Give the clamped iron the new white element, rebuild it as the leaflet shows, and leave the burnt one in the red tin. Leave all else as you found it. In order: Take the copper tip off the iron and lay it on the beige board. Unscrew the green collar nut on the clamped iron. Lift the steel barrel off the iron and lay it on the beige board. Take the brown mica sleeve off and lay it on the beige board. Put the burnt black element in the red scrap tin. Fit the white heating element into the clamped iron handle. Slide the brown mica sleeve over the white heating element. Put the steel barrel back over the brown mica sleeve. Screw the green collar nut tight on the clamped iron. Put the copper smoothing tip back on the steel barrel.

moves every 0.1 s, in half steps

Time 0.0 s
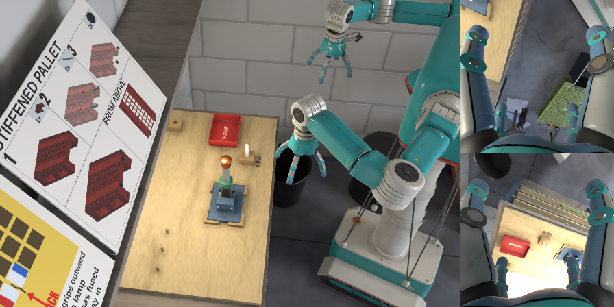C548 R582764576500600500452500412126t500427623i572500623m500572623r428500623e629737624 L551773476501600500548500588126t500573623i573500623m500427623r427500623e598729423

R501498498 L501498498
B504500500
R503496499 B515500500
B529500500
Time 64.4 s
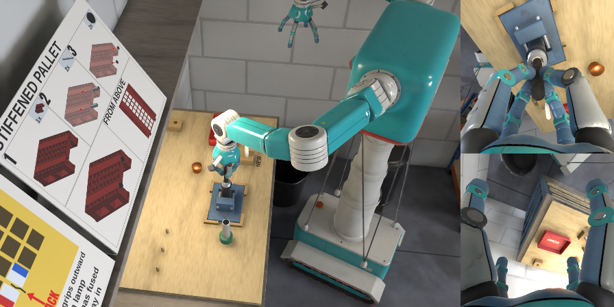C548 R560763625500600500452500412126t500427623i572500623m500572623r428500623e603724681 L497806495499600500404499471010t500513624i512500625m500488624r487500624e549728451

Lt500487492i480500487m500520488r519500488
Lt500476482i466500471m500533471r533500472
Lt500470475i461500460m500539460r539500461
L502490501m500537462r538500463
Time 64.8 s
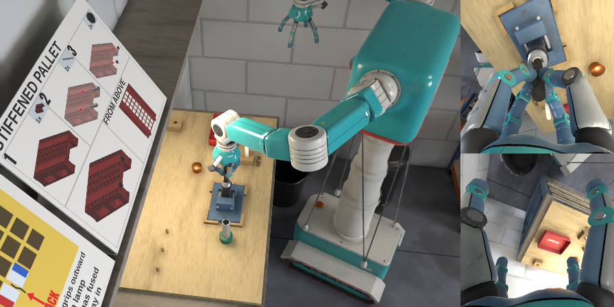C548 R560763625500600500452500412126t500427623i572500623m500572623r428500623e603724681 L497807495499600500404499471007t500511623i510500622m500491622r489500622e549728451

L500484500i462500462m500537463
L500480500
L503482499i463500464
L503480499
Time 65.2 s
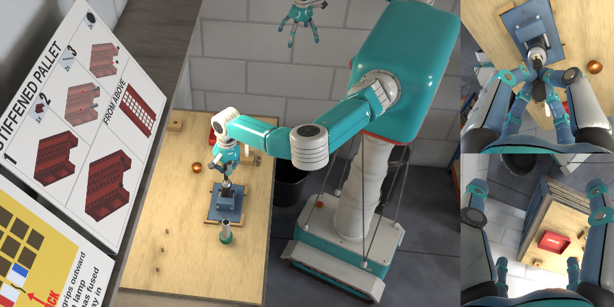C548 R560763625500600500452500412126t500427623i572500623m500572623r428500623e603724681 L497803495499600500404499471007t500511622i509500622m500491622r489500622e549727451

L501476498
L501470498
L503466499
L503474499
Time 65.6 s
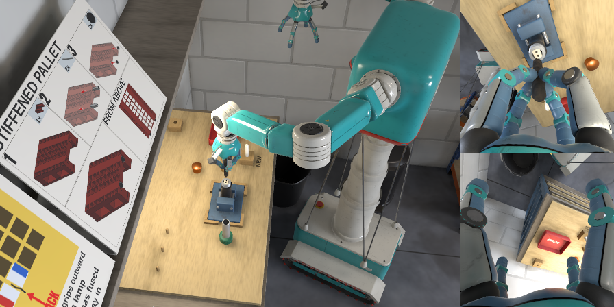C548 R560763625500600500452500412126t500427623i572500623m500572623r428500623e603724681 L497798495499600500404499471007t500511622i509500622m500491622r489500622e550725450

hold
hold
hold
L501502520497500501500
L499508545493498503500e470518521
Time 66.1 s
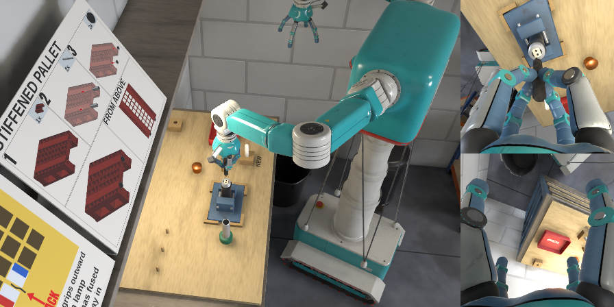C548 R560763625500600500452500412126t500427623i572500623m500572623r428500623e603724681 L497798496499600499404499471007t500511622i509500622m500491622r489500622e549726451

L498514573489498505500e456526533
L497518592486498507500e440544551
L498522602481500511500e433554569
L498524604480498513500
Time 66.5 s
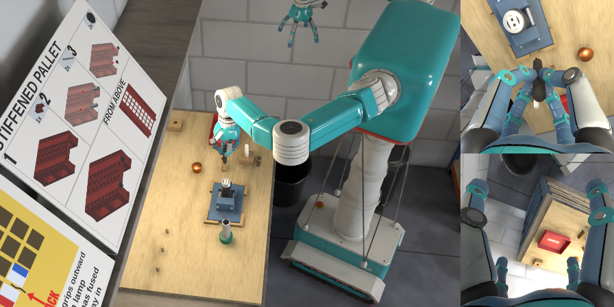C548 R560763625500600500452500412126t500427623i572500623m500572623r428500623e603724681 L496803515494599488405491471007t500511622i509500622m500491622r489500622e537734462

L499522607477498513500
L497520606474498514500
L500526605474498514500
L500526605474498514500
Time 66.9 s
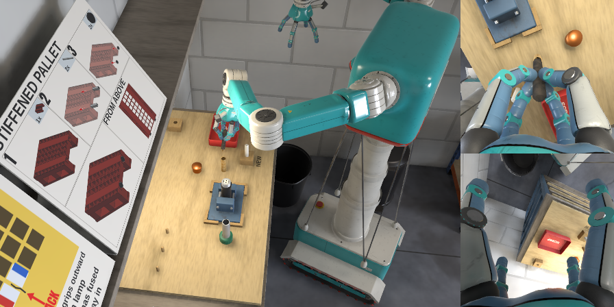C548 R560763625500600500452500412126t500427623i572500623m500572623r428500623e603725681 L495809538485594470407476473006t500511622i509500622m500491622r489500622e524745487

L500528605474498514500
L503528605474498514500e490516646
L501530604475498512500i463501464m499536464r538501463e505510652
L499530603478500512500e520510655
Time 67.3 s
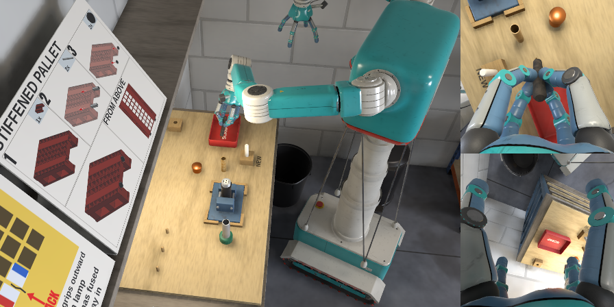C548 R560763625500600500452500412126t500427623i572500623m500572623r428500623e603724681 L493816560477584451410463477006t500511623i509500622m500491622r489500622e521750519

L501536597481500511500e537520644
L501534589485500509500
L503534569488500507500
L502528544494500506500
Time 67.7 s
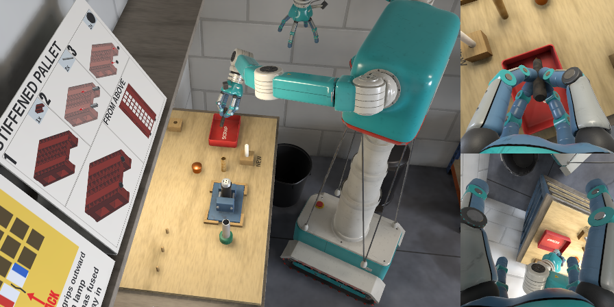C548 R560763625500600500452500412126t500427623i572500623m500572623r428500623e603724681 L493824579472575440413454483006t500511623i509500622m500491622r489500622e531756549

L501516520
hold
L501500498i464501465m499536465r538501463
L501498498500500500500
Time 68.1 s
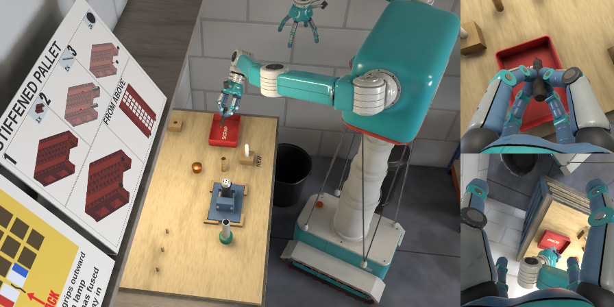C548 R560763625500600500452500412126t500427623i572500623m500572623r428500623e603724681 L493827582471575440413453483006t500511623i509500622m500491622r489500622e535758553

hold
hold
L503510499
L504524501
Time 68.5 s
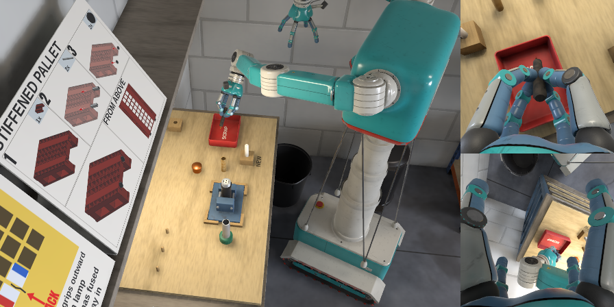C548 R560763625500600500452500412126t500427623i572500623m500572623r428500623e603724681 L493828582471575440413453483006t500511623i509500622m500491622r489500622e535759554

L504536501499502502500i464501465m499536465r538501463
L503538499i464501465m499536465r538501463
L503532499i464501465m499536465r538501463
L502524497i464501465m499536465r538501463
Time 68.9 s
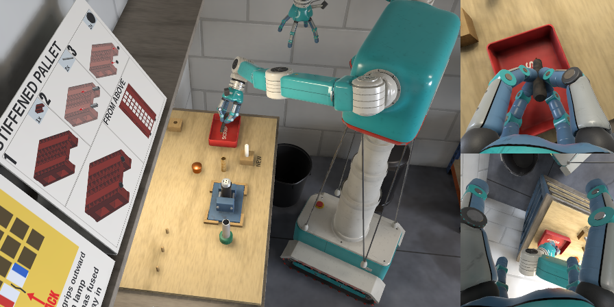C548 R560763625500600500452500412126t500427623i572500623m500572623r428500623e603724681 L493836582470574440414452484006t500511623i509500622m500491622r489500622e540765557

L501512498i464501465m499536465r538501462
Li464501465m498536465r538501462
Lt499471475i464501465m498536465r538501462
L503496499t499471475i464501465m498536465r538501463
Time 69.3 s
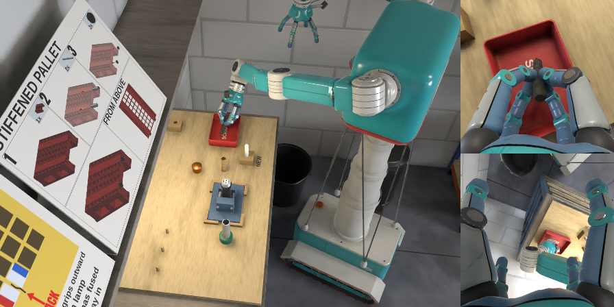C548 R560763625500600500452500412126t500427623i572500623m500572623r428500623e603724681 L493838582470574440414452484006t500511622i509500622m500491622r489500622e542766558

Lt499471475i464502465m498536465r538501463
Lt499471476i464502466m498536466r538501463
Lt499477483i470501476m498530476r532501474
Lt500491496i488501494m499512494r513501494
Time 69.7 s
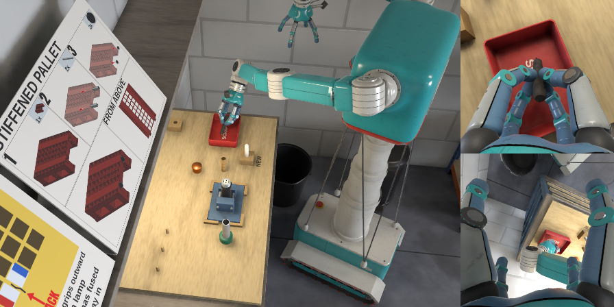C548 R560763625500600500452500412126t500427623i572500623m500572623r428500623e603724681 L493838582470574440414452484007t500512622i509500622m500491622r489500622e541766558

Lt500501500i501500500m500499500r499500500
Lt500502500i502500500m500498500r498500500
Lt500503499i503500499m500497499r498500499
Lt500503499i503500499m500497499r497500499
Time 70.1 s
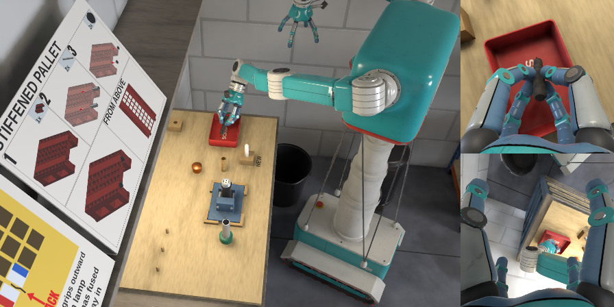C548 R560763625500600500452500412126t500427623i572500623m500572623r428500623e603724681 L493838582470574440414452484013t500515623i512500623m500489622r486500623e541766558

Lt500512500i515500500m500486500r488500500
Lt500512501i515500501m500485501r486500501
Lr489500501
hold
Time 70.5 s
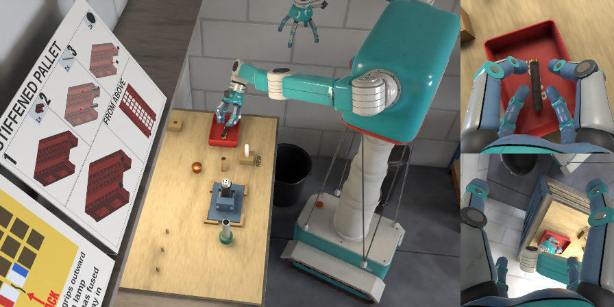C548 R560763625500600500452500412126t500427623i572500623m500572623r428500623e603724681 L493838582470574440414452484037t500527623i525500623m500475623r474500623e541766558

Lm500497500r498500500
hold
L503494499m500499500
L503478502
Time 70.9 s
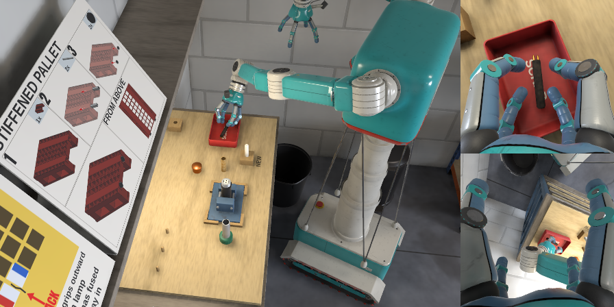C548 R560763625500600500452500412126t500427623i572500623m500572623r428500623e603724681 L493838582470574440414452484041t500528623i527500623m500473623r472500623e541766558

L503460507
L507450507501500498500
L511450502504500498500r501500500
L515456484511500495500
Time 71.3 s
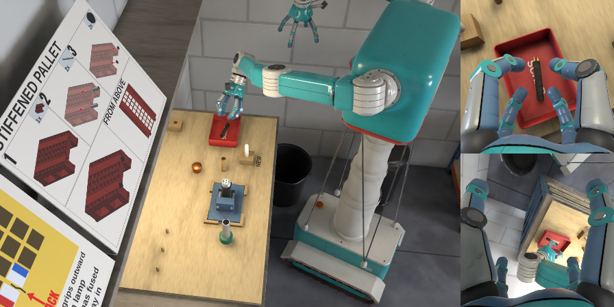C548 R560763625500600500452500412126t500427623i572500623m500572623r428500623e603724681 L494828583471575441413453484041t500528623i527500623m500473623r472500623e536759554

L521464464515500491500
L525468447522500488500t500497499i496500499m500503499r504500499
L531472434530500484500t500491497i487500496m500512496r513500496
L537474426537502481500t500496499i495500499m500504499r505500499
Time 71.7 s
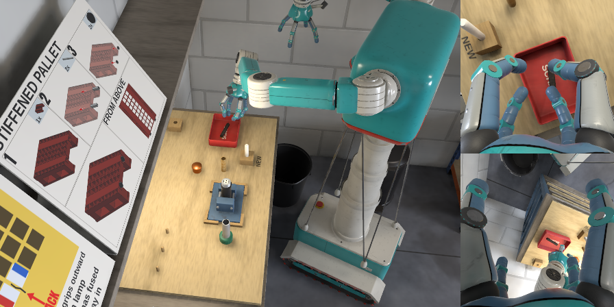C548 R560763625500600500452500412126t500427623i572500623m500572623r428500623e603724681 L500822573478586454410464477035t500524622i523500622m500476622r477500622e523752531

L541478417544502477500t500489496i484500493m500516494r516500493
L542480411546502473500t500499500i498500500m500501500r502500500
L542484408544502477500t500504502i506500503m500495503r494500503
L540492414538502479500
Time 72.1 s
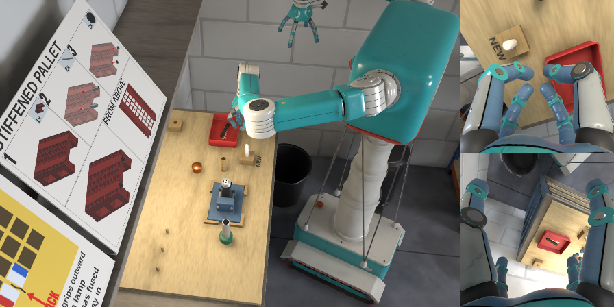C548 R560763625500600500452500412126t500427623i572500623m500572623r428500623e603724681 L510818555493599486405489470024t500520621i517500621m500482620r484500621e522748494

L532502433527502484500t500504502
L521510457515502491500
L510508481
L503500495501500498500r499500500
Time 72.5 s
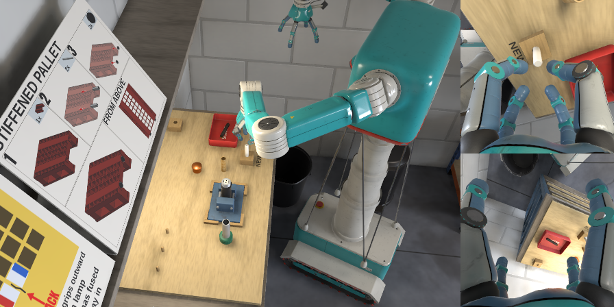C548 R560763625500600500452500412126t500427623i572500623m500572623r428500623e603724681 L515819545500600500404500470034t500524623i524500623m500476623r477500623e527747478

hold
hold
L502518497
L501538496
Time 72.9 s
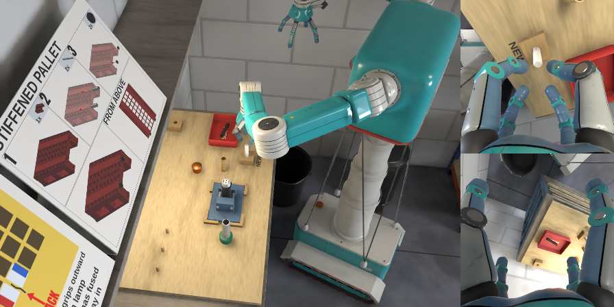C548 R560763625500600500452500412126t500427623i572500623m500572623r428500623e603724681 L515821545500600500405500470034t500524623i524500623m500476623r476500623e528747478

L499548497500502500500
L501552498
L503550499
L500538500
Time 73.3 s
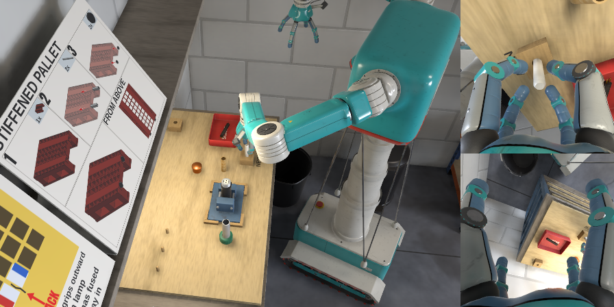C548 R560763625500600500452500412126t500427623i572500623m500572623r428500623e603724681 L515833545500600500404500471034t500524623i524500623m500476623r476500623e528754479

L501520498
L503504499
hold
hold
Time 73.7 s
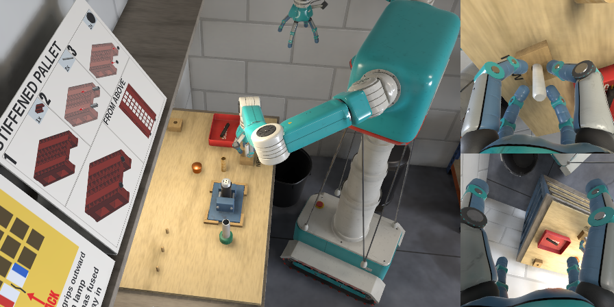C548 R560763625500600500452500412126t500427623i572500623m500572623r428500623e603724681 L515836545500600500404500471034t500524623i524500623m500476623r476500623e528756480

Lt500495500i495500500m500505500r505500500
Li494500500r506500500
Lt500495500m500506500r506500500
Lt500495500i494500500m500506500r506500500
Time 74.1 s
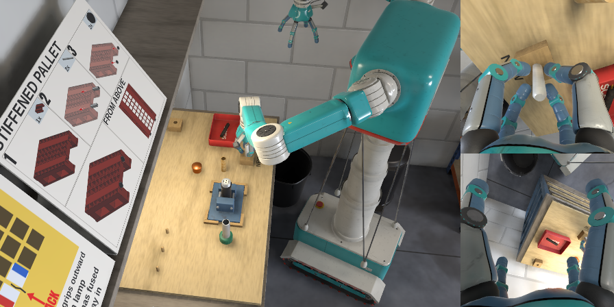C548 R560763625500600500452500412126t500427623i572500623m500572623r428500623e603724681 L515836545500600500404500471025t500519623i519500624m500480623r481500624e528756480

Lt500495500i494500500m500506500r506500500
Lt500495500i494500500m500506500r506500500
Lt500495500i494500500m500506500r506500500
Lt500495500i494500500m500506500r507500500
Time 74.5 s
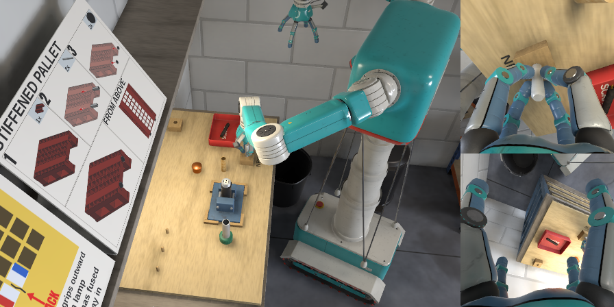C548 R560763625500600500452500412126t500427623i572500623m500572623r428500623e603724681 L515836545500600500404500471013t500513623i513500624m500487624r487500624e528756480

L501494498t500495499i493500499m500506499r505500499
L501486498t500493496i489500494m500511494r511500494
L501472498t500482487i473500479m500527480r528500479
L503458499t500473478i462500463m500538464r538500463
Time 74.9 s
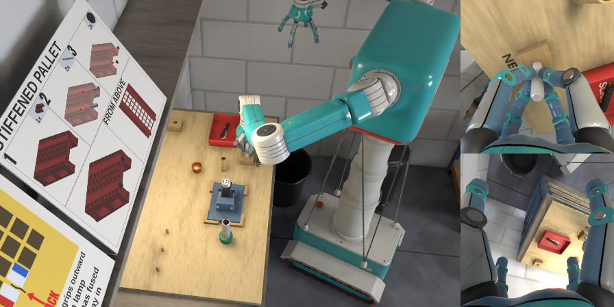C548 R560763625500600500452500412126t500427623i572500623m500572623r428500623e603724681 L515834545500600500404500471009t500512623i511500624m500489624r489500624e528754479

L501448498t500471476i460500459m500539460r540500459
L498446489t500472477i461500461m500538461r539500460
L493448474r539500461
L485446457
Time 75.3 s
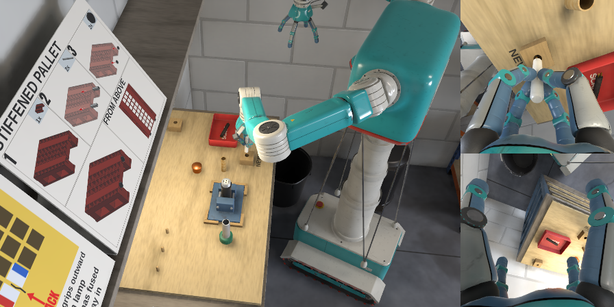C548 R560763625500600500452500412126t500427623i572500623m500572623r428500623e603724681 L514824543500600500404500471007t500510622i510500623m500490623r490500623e529748475

L479442438
L478442425
L475444421e537442448
L474446420
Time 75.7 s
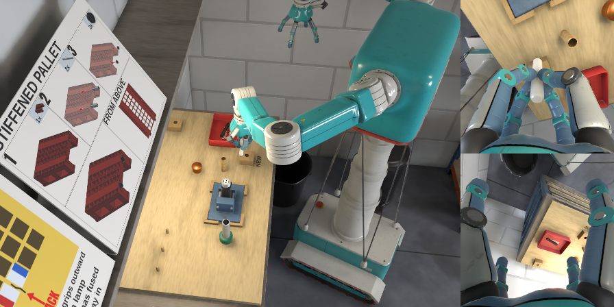C548 R560763625500600500452500412126t500427623i572500623m500572623r428500623e603725681 L509810527500600500404500471006t500510622i510500623m500490623r490500623e535736464

L472448419
L472454415
L474458416
L474466420
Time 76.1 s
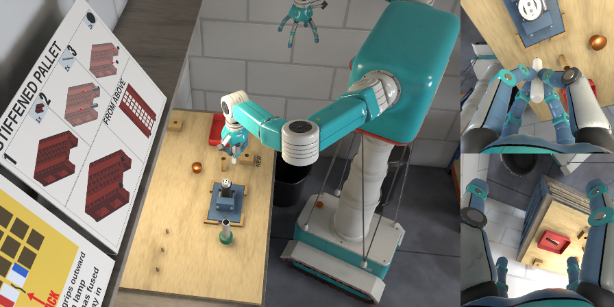C548 R560763625500600500452500412126t500427623i572500623m500572623r428500623e603725681 L502801509500600501404500471006t500510622i510500623m500490623r490500623e545727455

L476478427498500499500
L483496446
L490510467
L496510485
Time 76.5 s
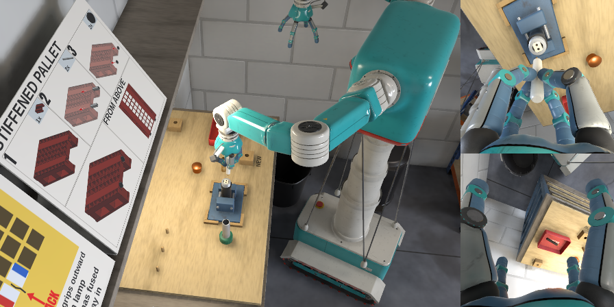C548 R560763625500600500452500412126t500427623i572500623m500572623r428500623e603725681 L498800497500600500404500471006t500510622i510500623m500490623r490500623e549724451

hold
hold
hold
hold
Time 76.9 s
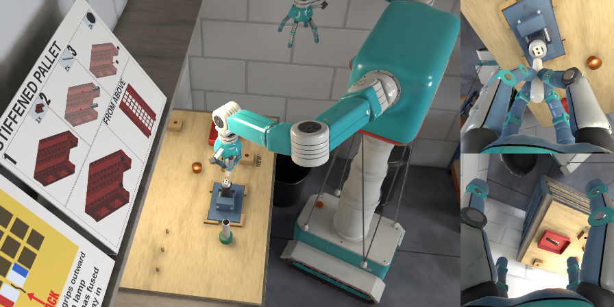C548 R560763625500600500452500412126t500427623i572500623m500572623r428500623e603725681 L498800496500600500404500471006t500510622i510500623m500490623r490500623e549725451

L497506493501494498500
L493516488502490497500
L495518489501492498500
L499514497
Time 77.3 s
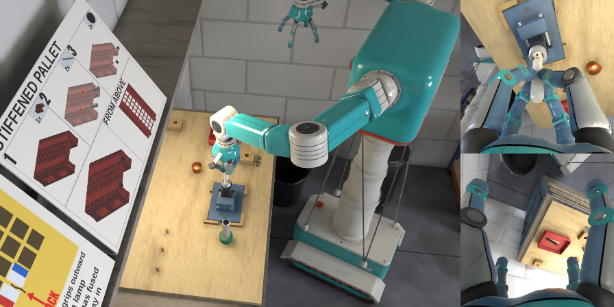C548 R560763625500600500452500412126t500427623i572500623m500572623r428500623e603725681 L497803495501600501406502466006t500510622i510500623m500490623r490500623e548726452

L502510501
L502508501
L501508498
L501508498
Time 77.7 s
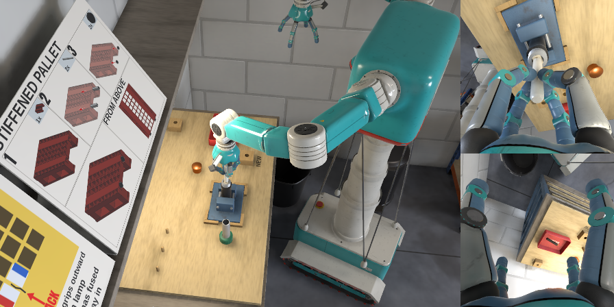C548 R560763625500600500452500412126t500427623i572500623m500572623r428500623e603725681 L497806495501600500406501466006t500510622i510500623m500490623r490500623e548727452

L503506499
L503506499
L502506501
hold
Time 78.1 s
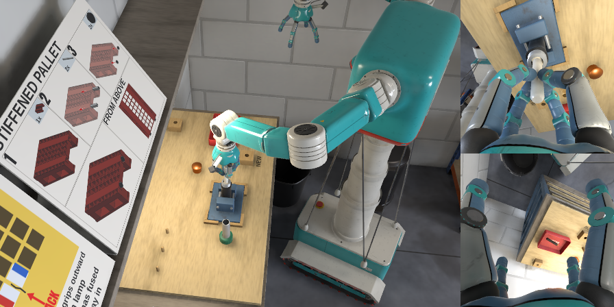C548 R560763625500600500452500412126t500427623i572500623m500572623r428500623e603725681 L497807495501600501406501466006t500510622i510500623m500490623r490500623e548727452

hold
L504502501t500475481i463500465m500536466r537500465
L504500501t500480486i469500474m500531475r531500474
L502498501t500486491i476500483m500523484r524500483
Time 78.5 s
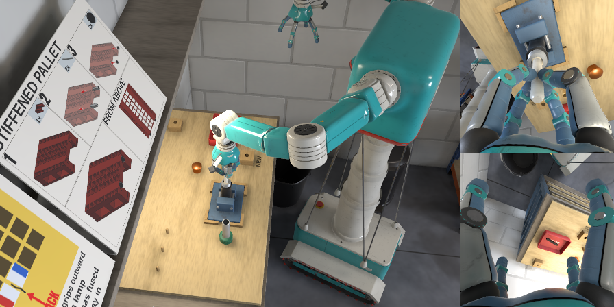C548 R560763625500600500452500412126t500427623i572500623m500572623r428500623e603725681 L497807495501600500406501466007t500510622i510500623m500490623r490500623e548727452

Lt500491496i483500490m500516491r517500490
L502496501t500494497i487500493m500512494r513500493
L503494499t500495498i490500494m500509495r511500494
L503492499t500496499i492500496m500507497r508500496
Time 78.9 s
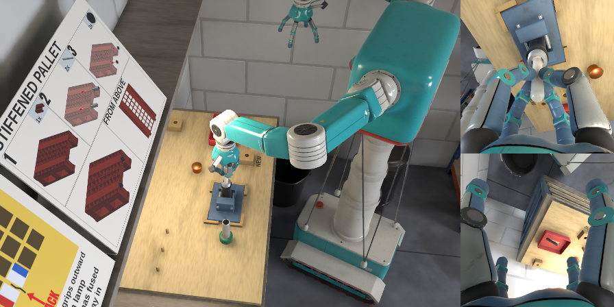C548 R560763625500600500452500412126t500427623i572500623m500572623r428500623e603725681 L497807495501600500406501466009t500512623i511500623m500489623r489500623e548727452

L502490501t500497499i493500497m500506497r507500497
Lt500498499i494500497m500505498r506500497
Li495500498m500504498
Lt500498499m500503498r505500498
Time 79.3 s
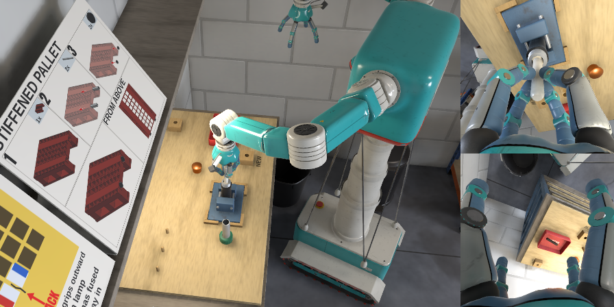C548 R560763625500600500452500412126t500427623i572500623m500572623r428500623e603725681 L497806495501600500406501466010t500513624i512500624m500489624r488500624e548727452

Li495500498r504500498
Lt500499499i496500498m500502498r503500498
Lt500499500i499500500m500501500r501500500
Lt500501500i501500500m500499500r499500500
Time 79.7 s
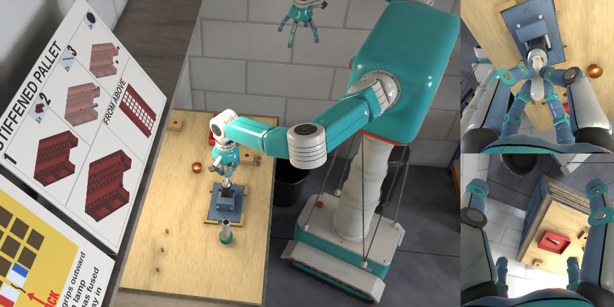C548 R560763625500600500452500412126t500427623i572500623m500572623r428500623e603725681 L497806495501600501406501466012t500513624i513500624m500488623r488500624e548727452

L503494499t500502500i502500500m500498501r498500500
Lt500503500i503500499m500497500r496500500
Lt500504500i504500499m500495500r495500500
Lt500510499i510500499m500489499r489500499
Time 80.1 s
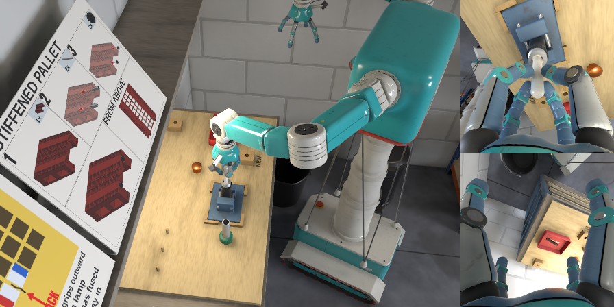C548 R560763625500600500452500412126t500427623i572500623m500572623r428500623e603725681 L497806495501600501406501466017t500516624i516500624m500485624r485500624e548727452

Lt500508499
Lm500493500
Li503500500r497500500
L503494499
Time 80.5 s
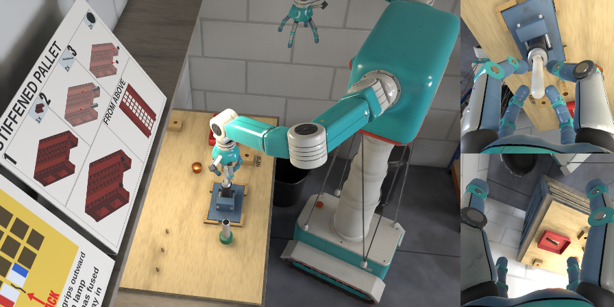C548 R560763625500600500452500412126t500427623i572500623m500572623r428500623e603725681 L497806495501600501406501466034t500524623i524500623m500476623r476500623e548727452

L503478499
L500458500
L500444500
L502440504
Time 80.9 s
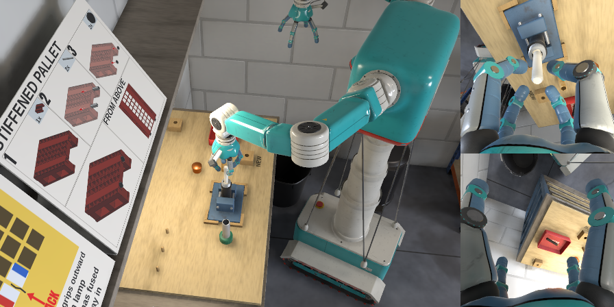C548 R560763625500600500452500412126t500427623i572500623m500572623r428500623e603725681 L497800495501600501406501466034t500524623i524500623m500476623r476500623e549724451

L500454522
L497474544
L494502568
L494524582t500501500i501500500m500499500r499500500e449532541
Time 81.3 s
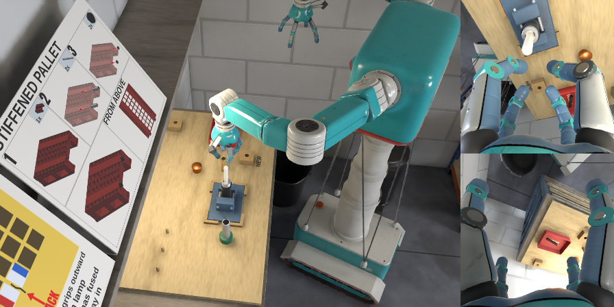C548 R560763625500600500452500412126t500427623i572500623m500572623r428500623e603725681 L496794504501600501406501466034t500524623i524500623m500476623r476500623e545726455

L493540587e449538545
L494548582501500503500e450542551
L495558576e456548548
L495566569e461546548
